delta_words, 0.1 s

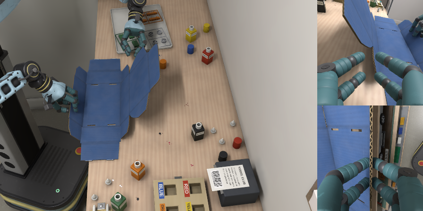R -307 1038 869, 55 84 4, -83 55 -6, 0, tips 19 -6 130, 19 7 130, -19 7 131, -19 -6 131. L -102 992 1115, -6 41 -91, -98 -20 -3, 15, tips 19 15 131, 19 -16 130, -19 -15 131, -19 15 131. Base. Camera 1903, 0 77 64, 100 0 0

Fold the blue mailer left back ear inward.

R tipaway 0 open 1t500521488i500469478m500465474r500533475 L right 1 down 7 away 1 tipaway 6 cw 4 tipright 11 close 11t500492497i500511496m500512496r500488496 B500500500
